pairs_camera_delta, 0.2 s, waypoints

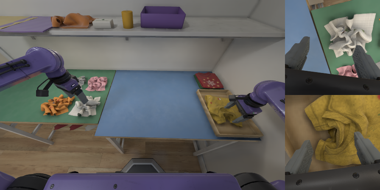R 514 108 547, 0 60 80, 4 -80 60, 80. L -332 15 489, 0 65 76, -91 -32 27, 85. Base. Head 0 50. Camera 556, 0 -64 -77

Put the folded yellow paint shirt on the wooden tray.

R: position x=+0 y=-12 z=-14 rotation rx=-0.1 ry=+0.0 rz=+0.0 | L: position x=+0 y=+0 z=+0 | base forward=+0 left=+0 turn_left=+0.0
